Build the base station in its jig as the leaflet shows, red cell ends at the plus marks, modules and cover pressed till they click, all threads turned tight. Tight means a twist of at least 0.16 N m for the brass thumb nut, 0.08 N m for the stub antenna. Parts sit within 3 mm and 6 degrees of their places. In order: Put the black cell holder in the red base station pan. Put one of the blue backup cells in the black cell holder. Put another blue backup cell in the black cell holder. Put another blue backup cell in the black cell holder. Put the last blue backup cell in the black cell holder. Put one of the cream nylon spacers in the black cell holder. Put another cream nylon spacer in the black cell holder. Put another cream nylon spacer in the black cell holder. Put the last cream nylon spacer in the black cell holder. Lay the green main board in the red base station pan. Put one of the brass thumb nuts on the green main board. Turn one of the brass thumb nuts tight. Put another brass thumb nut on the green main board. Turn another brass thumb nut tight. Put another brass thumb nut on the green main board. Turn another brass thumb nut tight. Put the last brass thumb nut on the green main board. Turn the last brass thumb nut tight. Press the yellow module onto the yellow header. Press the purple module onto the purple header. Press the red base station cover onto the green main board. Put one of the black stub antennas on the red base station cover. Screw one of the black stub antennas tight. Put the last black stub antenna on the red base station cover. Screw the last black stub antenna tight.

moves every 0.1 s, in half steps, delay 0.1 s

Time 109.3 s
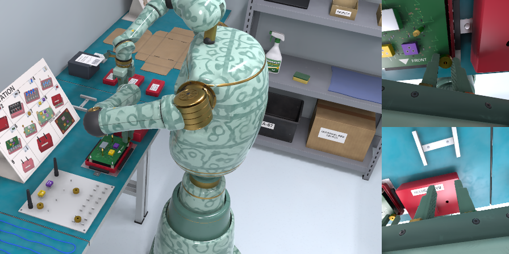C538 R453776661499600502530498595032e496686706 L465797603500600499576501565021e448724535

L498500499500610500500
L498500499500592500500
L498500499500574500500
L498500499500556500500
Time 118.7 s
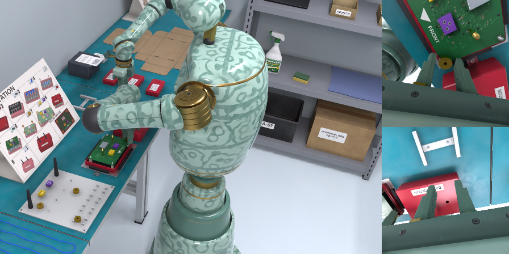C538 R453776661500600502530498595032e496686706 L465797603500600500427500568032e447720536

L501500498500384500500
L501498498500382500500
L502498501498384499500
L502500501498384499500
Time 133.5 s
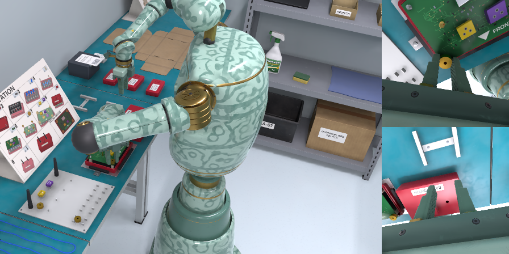C538 R453776661499600502530498595032e496686706 L454797569500600499595500531020e446713503

L503502500500544500500
L501502498500524500500
hold
hold
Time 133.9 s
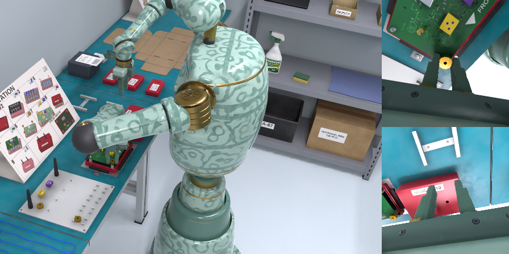C538 R453776661500600502530498595032e496686706 L454797569500600499600500504020e446713503

L501502498501500498511
hold
L500502500500500500500
hold
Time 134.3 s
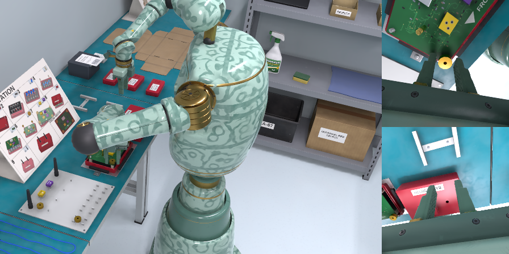C538 R453776661500600502530498595032e496686706 L454797569501600500600499503031e446713502

L502498501500494500500
L503498500500468500500
L500498500500438500500
L500500500500410500500
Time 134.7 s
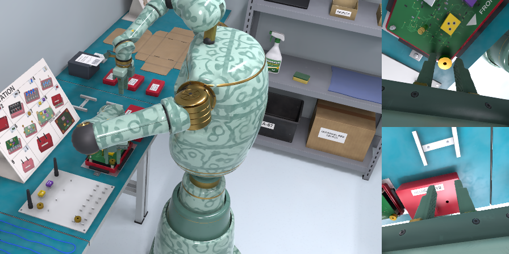C538 R453776661500600502530498595032e496686706 L454797569501600500598500520031e446713502

L500500500500392500500
L501498498500386500500
L501498498500384500500
L500498500498384499500
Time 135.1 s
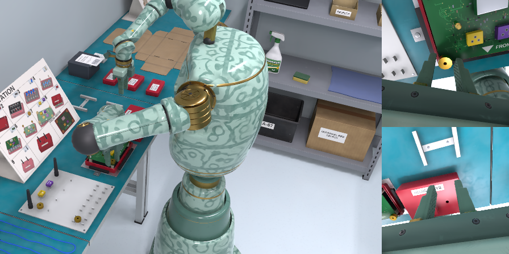C538 R453776661500600502530498595032e496686706 L454797569501600500561500579031e446713502

L502500501498384499500
L502500501499382502500
L501500498499382502500
L500498500500384500500
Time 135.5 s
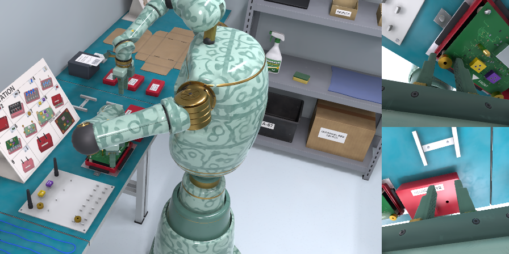C538 R453776661500600502530498595032e496686706 L454797569500600499465501594031e446713502

L500498500500384500500
L500498500500384500500
L500498500500384500500
L501500498500382500500
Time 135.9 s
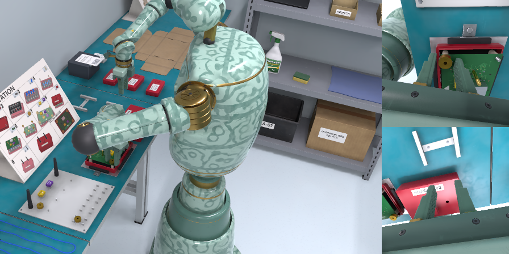C538 R453776661500600502530498595032e496686706 L454797569500600499405500531031e446713502

L503500500500384500500
L502498501501384498500
L500498500501382498500
L501500498498384499500
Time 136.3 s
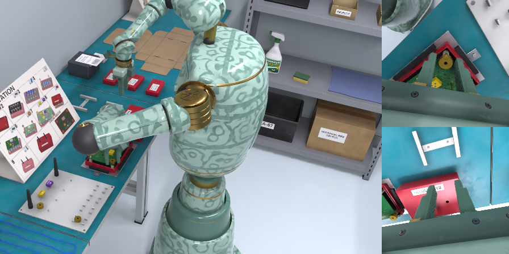C538 R453776661500600502530498595032e496686706 L454797569500600500411500455031e446713502

L501500498498382499500
L500498500500384500500
L500498500500386500500
L502498501500398500500
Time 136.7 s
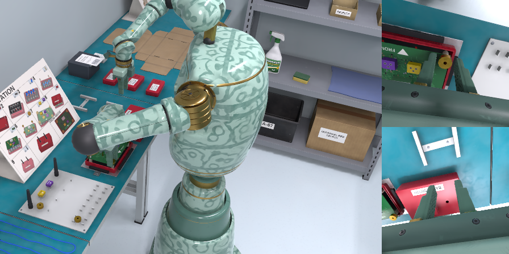C538 R453776661500600502530498595032e496686706 L454797569501600499490499400031e446713502

L502500501500416500500
L500500500500436500500
L501500498500456500500
L501498498500478500500
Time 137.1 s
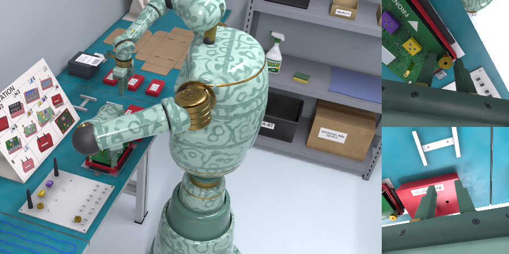C538 R453776661500600502530498595032e496686706 L454797569501600500547499412031e446713502

L503498500500494500480
hold
L500500500
L500500500500500500500
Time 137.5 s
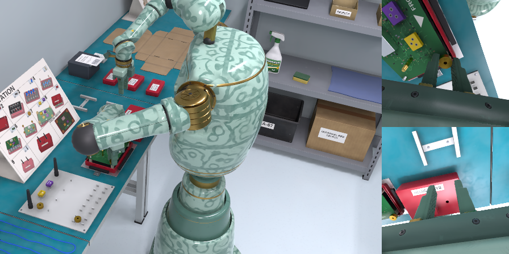C538 R453776661500600502530498595032e496686706 L454797569501600500553499415022e446713502

L500500500500504500500
L500500500500532500500
L500500500500564500500
L500500500500590500500
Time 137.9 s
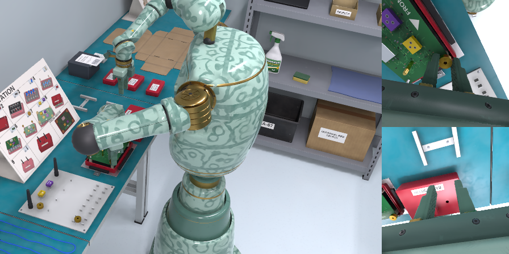C538 R453776661499600502530498595032e496686706 L454797569501600499530499405022e446713502

L500500500502608501500
L500500500502614501500
L500500500500616500500e498494503
L500500500500618500500
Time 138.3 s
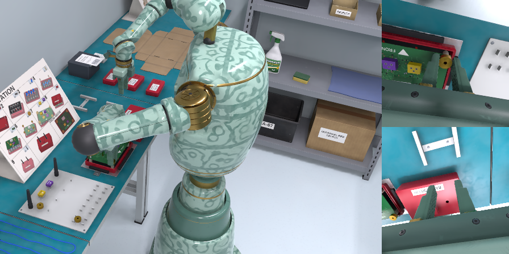C538 R453776661499600502530498595032e496686706 L454797569500600499457500410022e446714502

L500500500500616500500
L500500500500616500500
L502500501500616500500
L502500501500616500500
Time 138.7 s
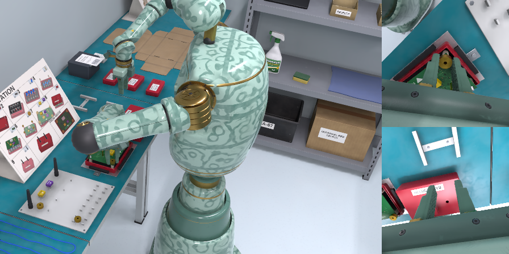C538 R453776661500600502530498595032e496686706 L454797569500600499401500488022e446713503

L502500501501616498500
L502500501501616498500
L502500501500618500500
L500500500500618500500
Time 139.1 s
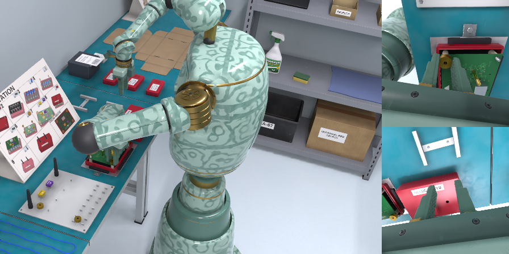C538 R453776661500600502530498595032e496686706 L454797569500600499429501570022e446713503

L500500500500616500500
L500500500500618500500
L500500500500616500500
L500500500500614500500
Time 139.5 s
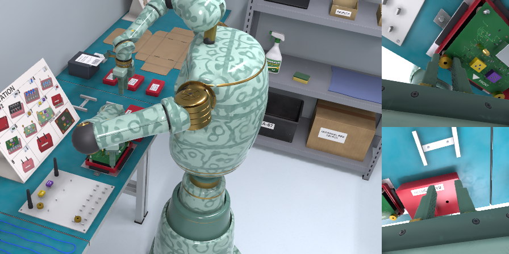C538 R453776661500600502530498595032e496686706 L454797569500600499510501599022e446713503

L500500500501618498500
L500500500501616498500
L501502498502614501500
L501502498502602501500
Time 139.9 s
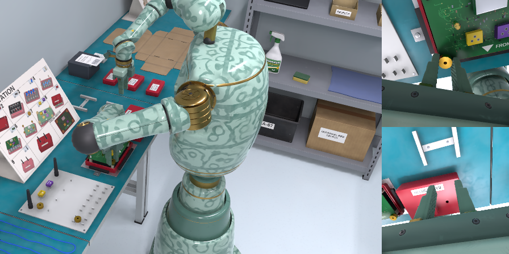C538 R453776661499600502530498595032e496686706 L454797569500600499584500554022e446713502

L501502498500584500500
L501502498500564500500
L500502500500542500500
L500502500500522500500
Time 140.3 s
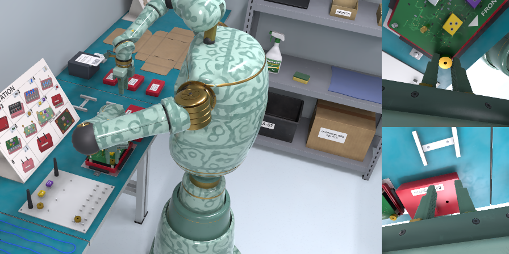C538 R453776661499600502530498595032e496686706 L454797569500600500600500506022e446713502

hold
hold
L501502498500500500510
hold
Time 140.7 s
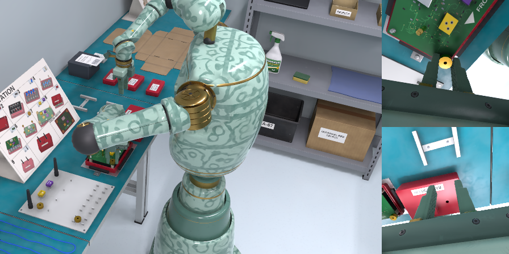C538 R453776661499600502530498595032e496686706 L454797569500600500600500503022e446713502

hold
L500498500
L500498500500494500500
L500498500500468500500
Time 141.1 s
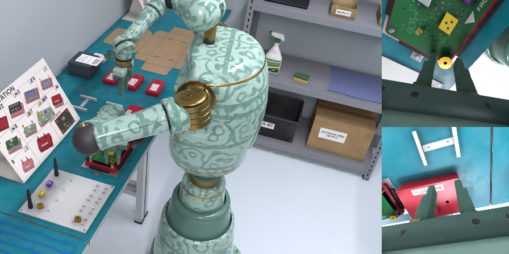C538 R453776661500600502530498595032e496686706 L454797569500600499600500503032e446713502

L500500500500436500500
L500500500500410500500
L500498500500392500500
L501498498500384500500
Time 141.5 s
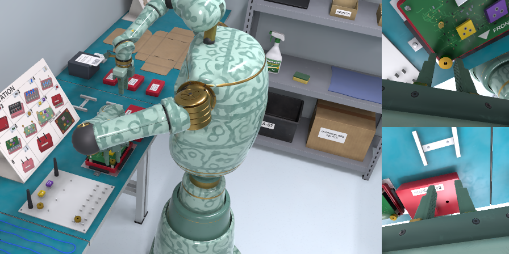C538 R453776661500600502530498595032e496686706 L454797569500600500577500564032e446714502

L503500500500384500500
L502500501500384500500
L500498500500384500500
L500498500498382499500
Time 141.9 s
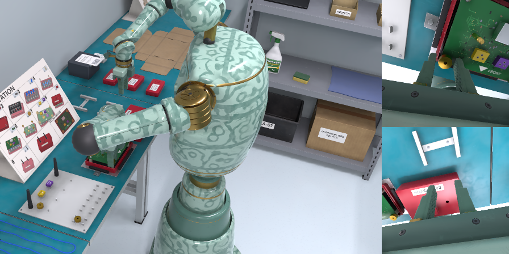C538 R453776661500600502530498595032e496686706 L454797569500600500498500600032e447714502

L500500500498382499500
L500500500500386500500
L503500500500384500500
L503498500500384500500
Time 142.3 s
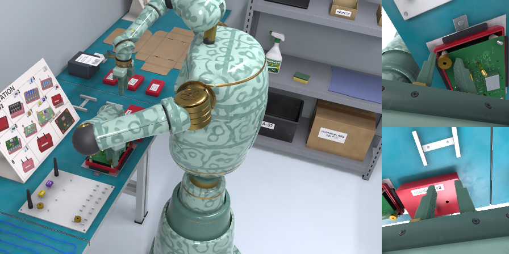C538 R453776661500600502530498595032e496686706 L454797569500600500428501570032e446714502

L501498498500382500500e498494503
L500500500500384500500
L500500500498384499500
L501500498498384499500
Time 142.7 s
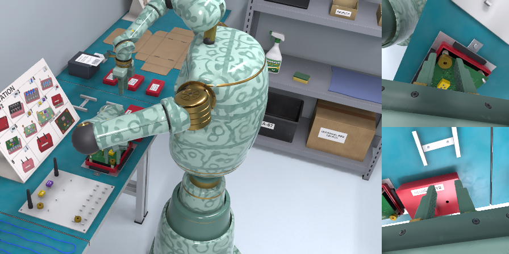C538 R453776661500600502530498595032e496686706 L454797569500600499403500476032e446713502

L500498500500384500500
L502498501500384500500
L502498501500382500500
L501500498500384500500
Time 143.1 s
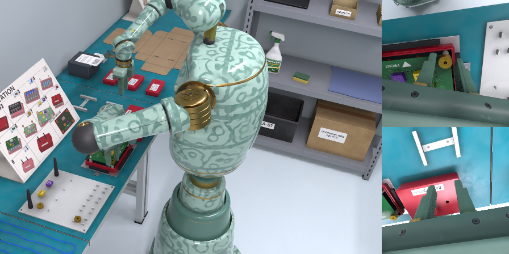C538 R453776661500600502530498595032e496686706 L454797569500600499459500409032e446713503

L501500498500388500500
L500500500500398500500
L500498500500414500500
L502498501500436500500
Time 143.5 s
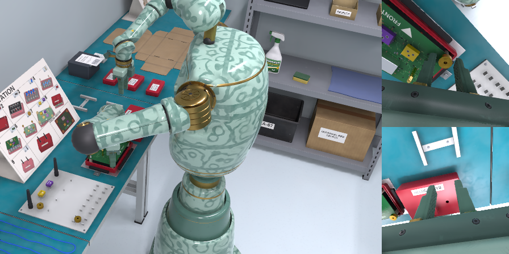C538 R453776661500600502530498595032e496686706 L454797569500600499527499404032e446713503

L502500501500456500500
L501500498500478500500
L501498498500494500480
hold
